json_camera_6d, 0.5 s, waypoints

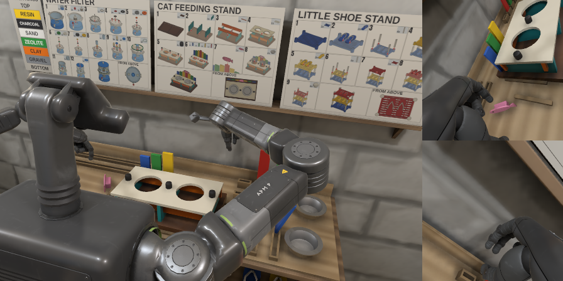R 71 13 1082, 10 77 63, 26 -63 73, 24, tips 15 27 124, 24 66 126, 6 66 126, -10 40 66, -21 40 59. L -454 65 1042, -3 88 47, -88 21 -44, 41, tips 15 -8 124, 14 -85 125, 6 -43 74, -10 -40 66, -21 -39 60. Base. Camera 1510, 3 -88 -47
{"right": {"position": [0.071, 0.013, 1.082], "rotation": [-0.960, -0.090, 0.265, 0.261, -0.628, 0.733], "gripper": 0.024, "thumb": [0.015, 0.027, 0.124], "index": [0.024, 0.066, 0.126], "middle": [0.006, 0.066, 0.126], "ring": [-0.010, 0.040, 0.066], "little": [-0.021, 0.040, 0.059]}, "left": {"position": [-0.454, 0.065, 1.042], "rotation": [0.481, 0.422, -0.768, -0.876, 0.206, -0.436], "gripper": 0.041, "thumb": [0.015, -0.008, 0.124], "index": [0.014, -0.085, 0.125], "middle": [0.006, -0.043, 0.074], "ring": [-0.010, -0.040, 0.066], "little": [-0.021, -0.039, 0.060]}, "base": [0.000, 0.000, 0.000]}

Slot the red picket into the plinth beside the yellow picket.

{"right": {"position": [0.189, 0.013, 1.087], "rotation": [-0.960, -0.151, 0.235, 0.275, -0.663, 0.697], "gripper": 0.024, "thumb": [0.015, 0.027, 0.124], "index": [0.024, 0.066, 0.126], "middle": [0.006, 0.066, 0.126], "ring": [-0.010, 0.040, 0.066], "little": [-0.021, 0.039, 0.060]}, "left": {"position": [-0.454, 0.065, 1.042], "rotation": [0.483, 0.421, -0.768, -0.875, 0.206, -0.437], "gripper": 0.041, "thumb": [0.015, -0.007, 0.124], "index": [0.014, -0.085, 0.125], "middle": [0.006, -0.044, 0.073], "ring": [-0.010, -0.040, 0.066], "little": [-0.021, -0.039, 0.060]}, "base": [0.000, 0.000, 0.000]}
